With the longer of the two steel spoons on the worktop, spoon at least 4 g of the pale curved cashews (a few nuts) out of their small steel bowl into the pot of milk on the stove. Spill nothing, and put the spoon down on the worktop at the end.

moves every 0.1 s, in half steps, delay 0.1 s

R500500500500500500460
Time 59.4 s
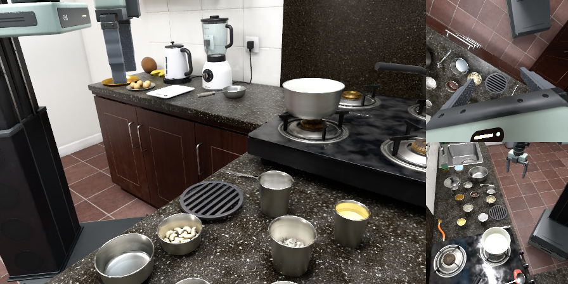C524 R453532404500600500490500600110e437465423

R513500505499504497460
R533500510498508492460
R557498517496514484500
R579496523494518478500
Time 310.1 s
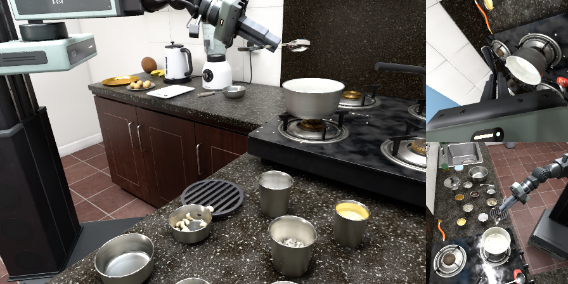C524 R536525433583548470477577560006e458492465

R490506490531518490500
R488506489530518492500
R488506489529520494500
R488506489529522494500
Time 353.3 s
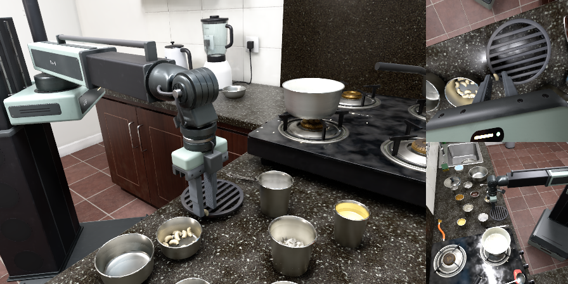C524 R490602382500600500569500572026e473534400

R500504500
hold
hold
hold
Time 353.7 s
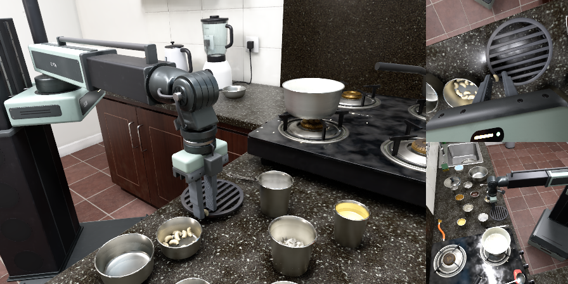C524 R490603382500600500569500572026e473536400

hold
R500502500
hold
R500502500
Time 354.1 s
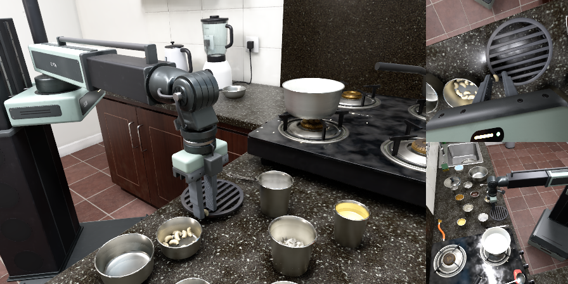C524 R490603382500600500569500572026e473536400

hold
hold
hold
R500500500
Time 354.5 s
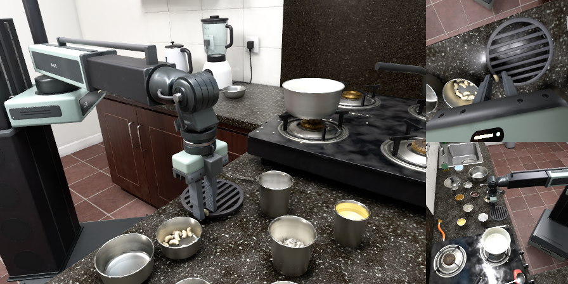C524 R490603382500600500569500572026e473536400

R500502500
R500504500
hold
hold
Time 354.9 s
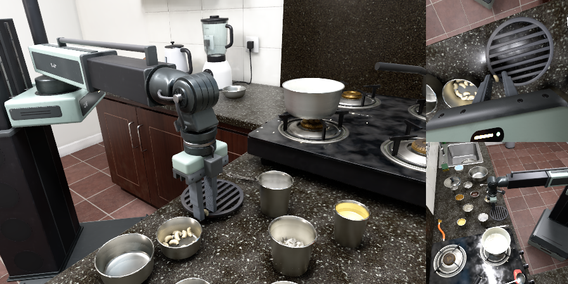C524 R490603382500600500569500572026e473536400

hold
hold
hold
hold
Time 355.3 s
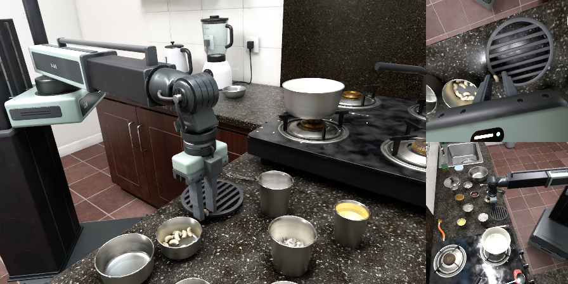C524 R490604382500600500569500572026e473537400

hold
hold
R500498500
hold
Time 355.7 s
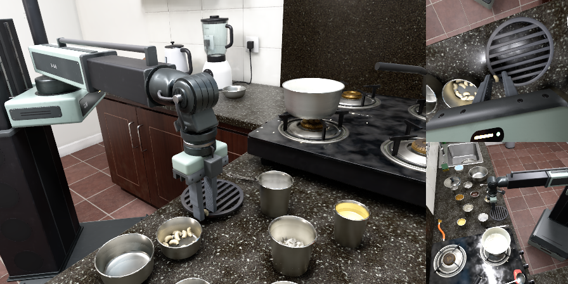C524 R490604382500600500569500572026e473537400

R500498500
hold
hold
hold
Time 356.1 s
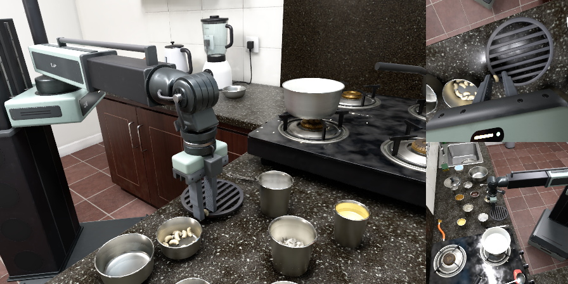C524 R490603382500600500569500572026e473536400

R500498500500500500497
R500498500500500500496
R500500500
hold
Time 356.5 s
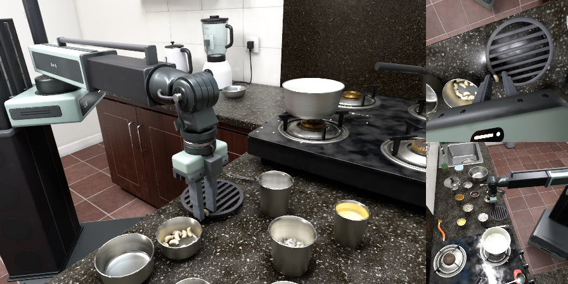C524 R490603382500600500569500572026e473536400

R500500500500500500497
hold
R500500500500500500497
hold
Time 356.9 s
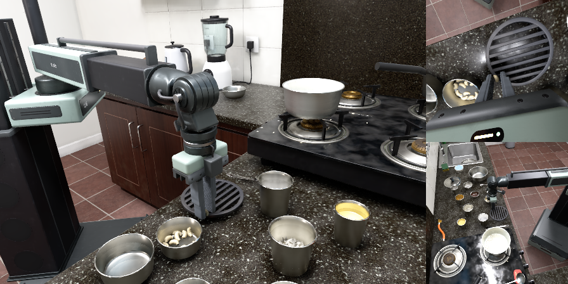C524 R490603382500600500569500572019e473536400

R500500500500500500497
hold
R500500500500500500497
hold
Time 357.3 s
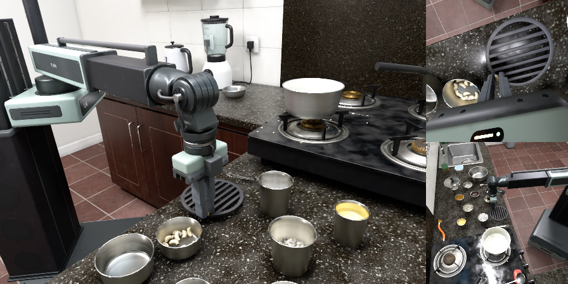C524 R490603382500600500569500572013e473536400

R500500500500500500497
hold
R500500500500500500503
hold
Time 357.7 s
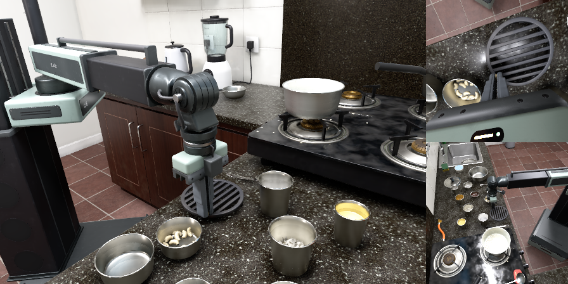C524 R490603382500600500569500572005e473536400

hold
hold
hold
hold
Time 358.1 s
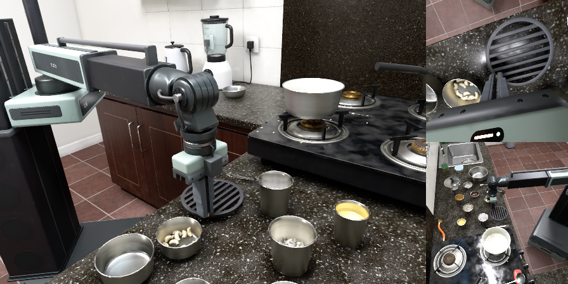C524 R490603382500600500569500572007e473536400

hold
hold
hold
hold
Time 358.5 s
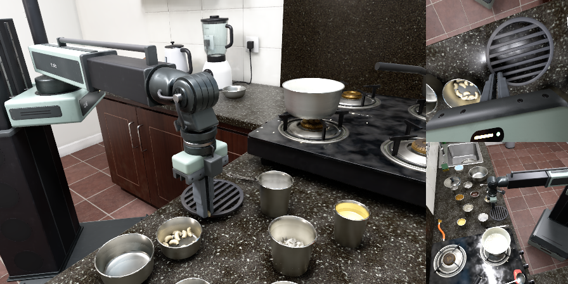C524 R490603382500600500569500572007e473536400

hold
hold
hold
hold
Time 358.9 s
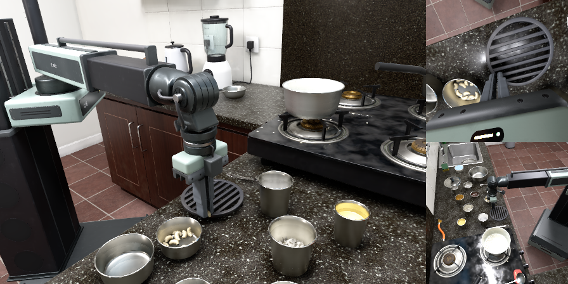C524 R490603382500600500569500572007e473536400

hold
hold
R500498500
R500488500e500490500
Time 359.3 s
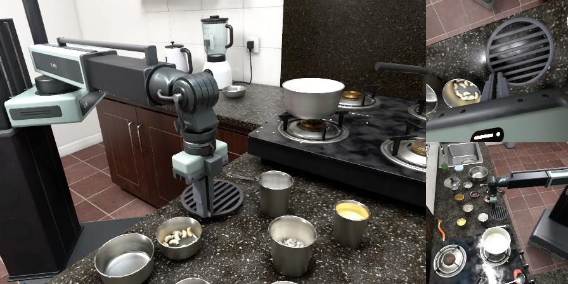C524 R490603382500600500569500572007e473536400

R500474500e500474500
R500462500e500462500
R500462500e500462500
R500474500e500474500
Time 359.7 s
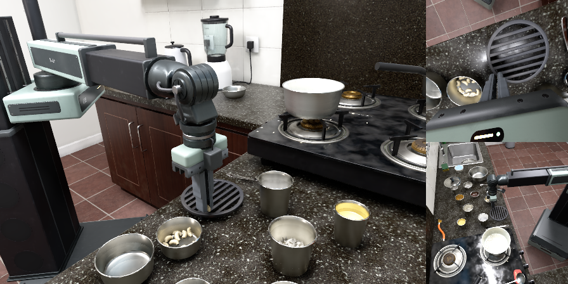C524 R490598382500600500569500572007e473531400

hold
hold
hold
hold
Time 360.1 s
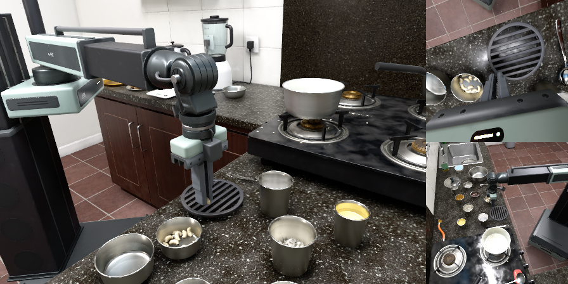C524 R490595382500600500569500572007e473528400

hold
hold
hold
hold
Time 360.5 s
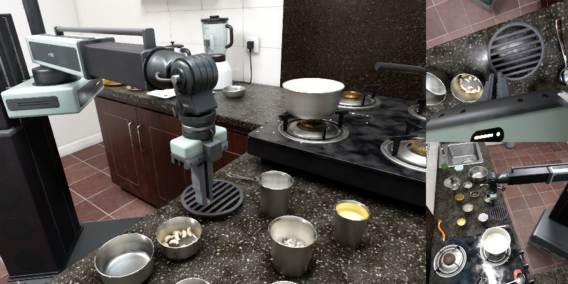C524 R490595382500600500569500572007e473528400

hold
hold
hold
hold
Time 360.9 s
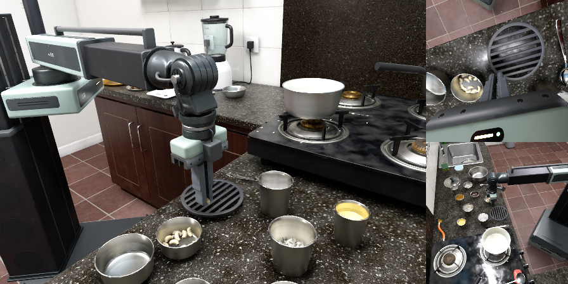C524 R490595382500600500569500572007e473528400

hold
hold
hold
hold
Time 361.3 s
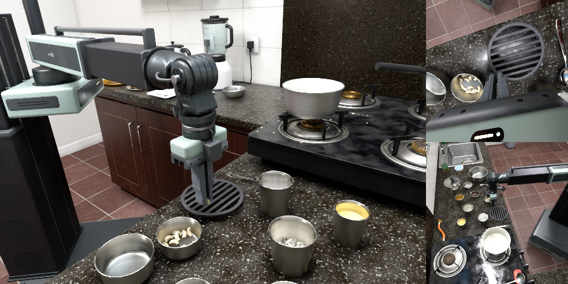C524 R490595382500600500569500572007e473528400

R498498499
R494498490
R486500476
R478500462
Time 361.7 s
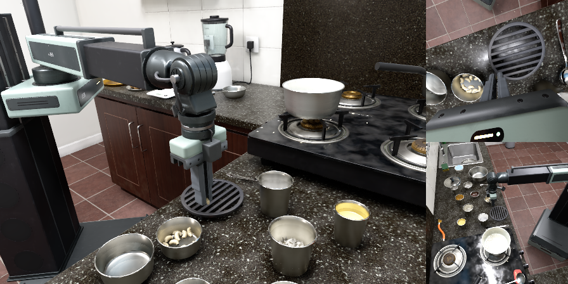C524 R490595381500600500569500572007e472528399

R471500451
R469500445
R471500446
R475500455
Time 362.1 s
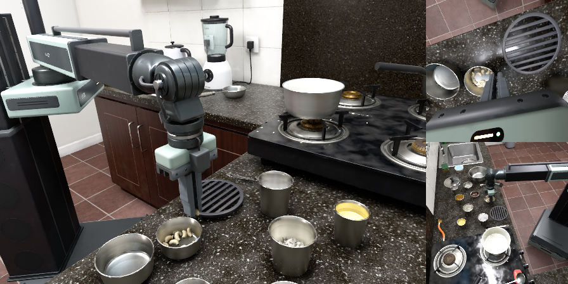C524 R484595371500600500569500572007e468528390

R480500470
R490500485
hold
hold
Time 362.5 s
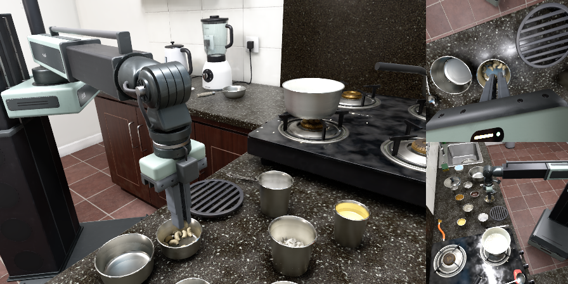C524 R480595364500600500569500572007e464528384

hold
hold
hold
hold
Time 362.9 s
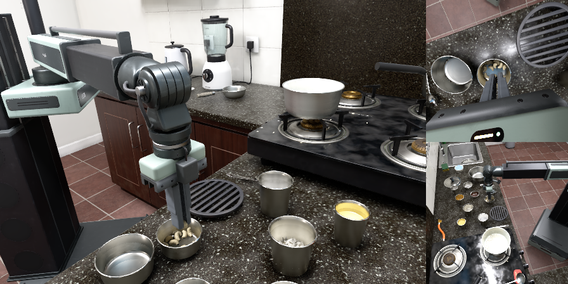C524 R480595364500600500569500572007e464528384

hold
hold
hold
R500502500
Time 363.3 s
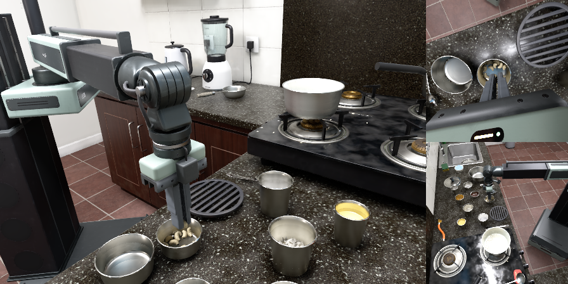C524 R480595364500600500569500572007e465528384

R500504500
R500504500
R500504500
R500506500
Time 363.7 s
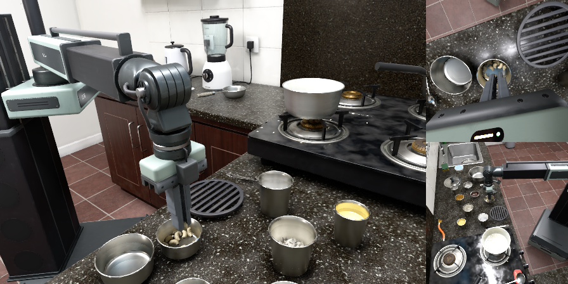C524 R480596364500600500569500572007e465529384

R500508500
R500508500
R500508500
R500508500
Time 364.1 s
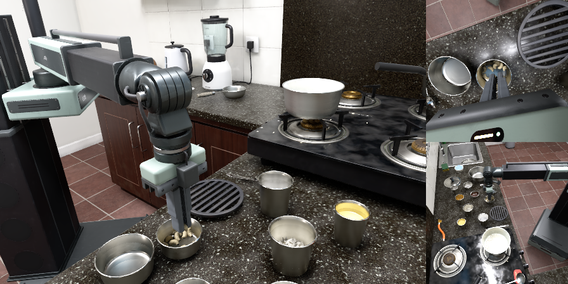C524 R480597364500600500569500572007e465530384

R500510500
R500510500
R500510500
R500510500
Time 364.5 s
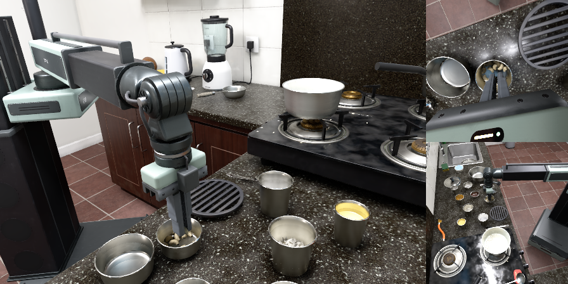C524 R480599364500600500569500572007e465532384

R500510500
R500508500
R500508500
R500508500
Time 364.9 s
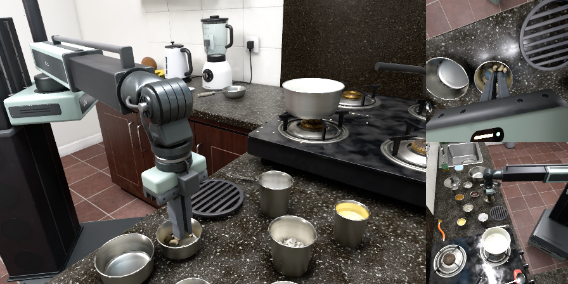C524 R480602364500600500569500572007e465535384

R500508500
R500506500
R500506500
R500504500
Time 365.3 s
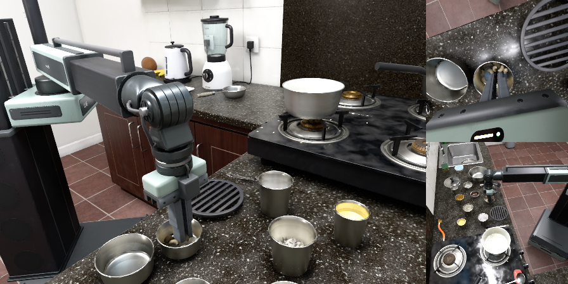C524 R480603364500600500569500572007e465536384

R500504500
hold
hold
hold
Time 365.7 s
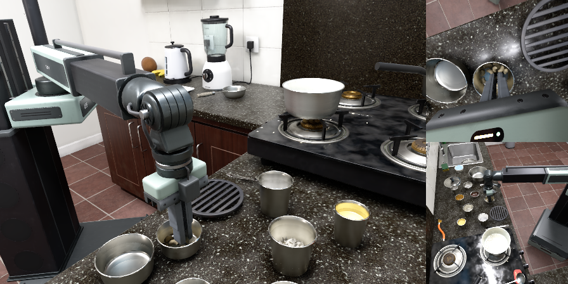C524 R480604364500600500569500572007e465537384

hold
hold
R500500500500500500513
hold
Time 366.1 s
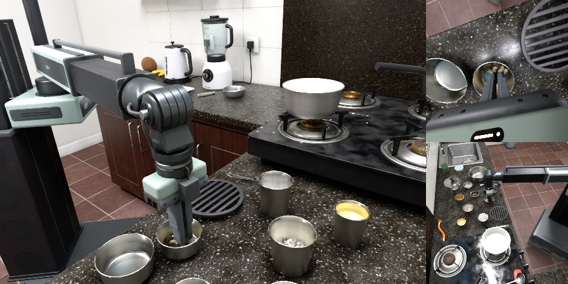C524 R480604364500600500569500572007e465537384

hold
hold
hold
hold
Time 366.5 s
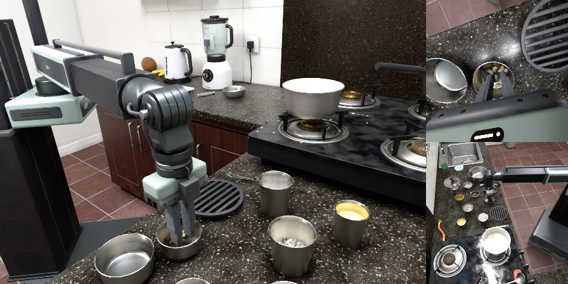C524 R480604364500600500569500572020e465537384

hold
hold
R500498500
R500492500
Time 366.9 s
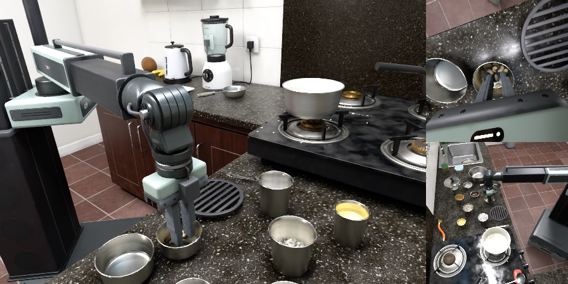C524 R480604364500600500569500572020e465537384

R500484500e500484500
R500474500e500474500
R500464500e500464500
R500454500e500458500
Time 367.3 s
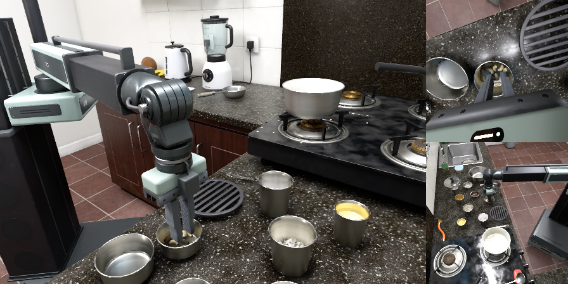C524 R480601364500600500569500572020e465534384

R500446500e500456500
R500442500e500456500
R500442500e500456500
R500444500e500456500
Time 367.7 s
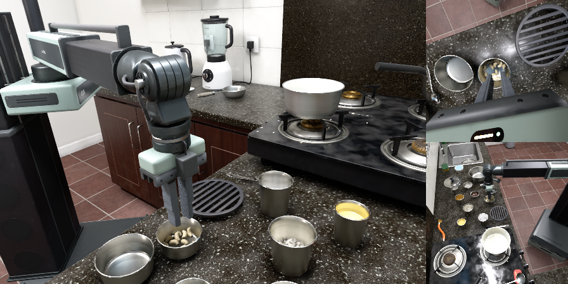C524 R480591364500600500569500572020e465524384

R500442500e500456500
R500444500e500458500
R500444500e500456500
R500444500e500456500
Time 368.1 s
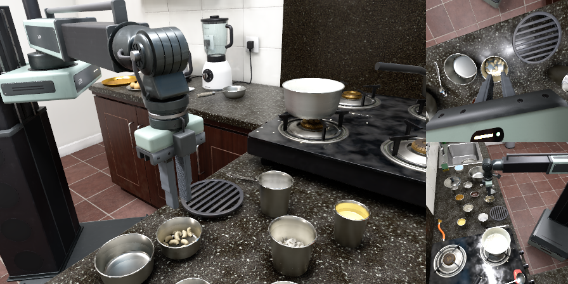C524 R480581364500600500569500572020e465514384

R500444500e500456500
R500440500e500456500
R500442500e499456502
R500442500e500456500
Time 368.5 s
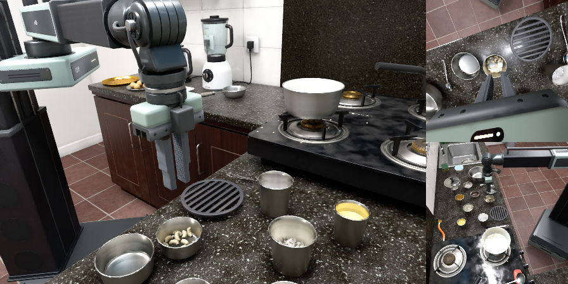C524 R480571364500600500569500572020e465504384

R500442500e499456502
R499442502e499456502
R500442500e499456502
R500442500e500456500
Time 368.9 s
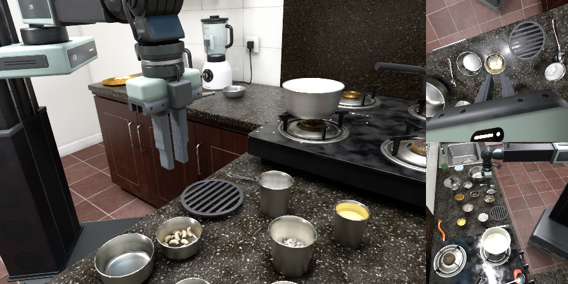C524 R480561364500600500569500572020e464494384

R500444500e500456500
R500444500e500456500
R500448500e500456500
R500456500e500456500
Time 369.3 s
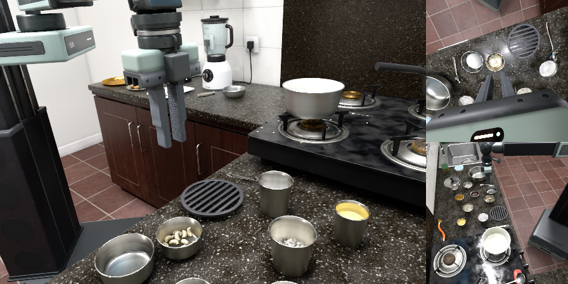C524 R480551364500600500569500572020e465484384

R500468500e500468500
R500482500e500484500
hold
hold
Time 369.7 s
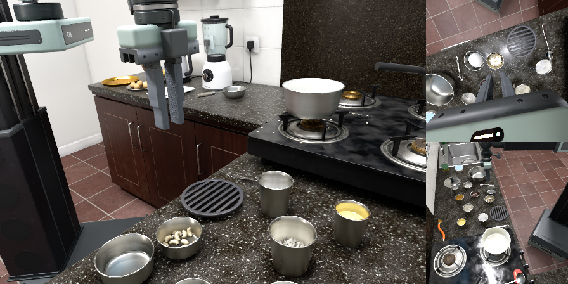C524 R480544364500600500569500572020e465477384

R500502500500500500540
R500500500500500500540
R500500500500500500540
R500500500500500500540
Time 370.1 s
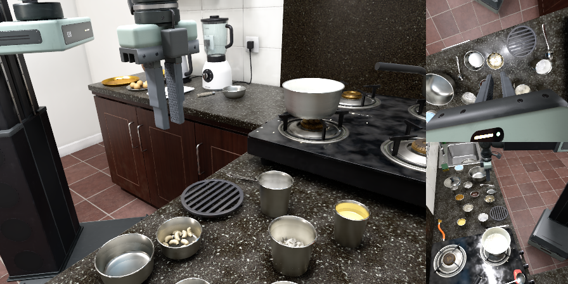C524 R480544364500600500569500572020e465477384

R500500500500500500540
R500500500500500500540
R500498500500500500540
R500498500500500500540
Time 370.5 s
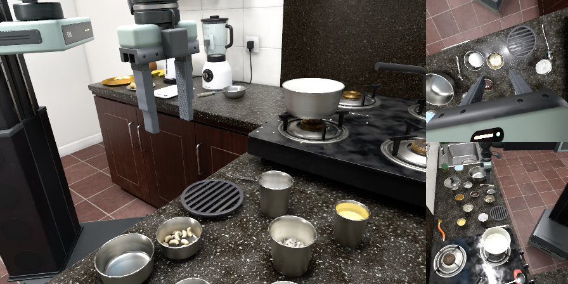C524 R480544364500600500569500572069e465477384

R500500500500500500512
hold
hold
hold
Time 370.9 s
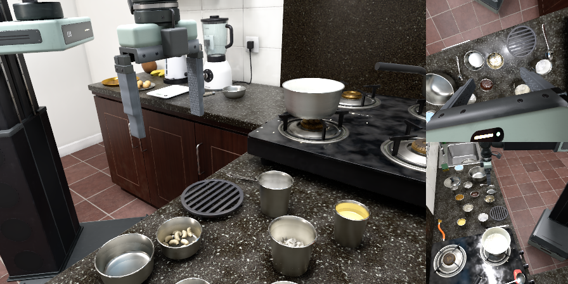C524 R480544364500600500569500572110e465477384

hold
hold
hold
hold
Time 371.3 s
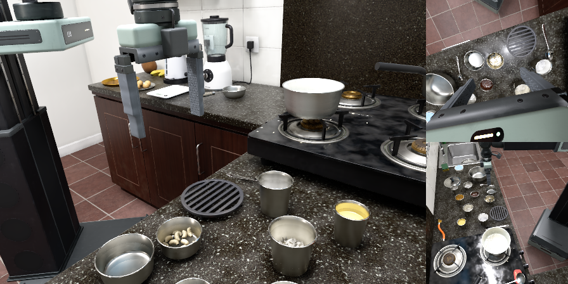C524 R480544364500600500569500572110e465477384

hold
hold
hold
hold
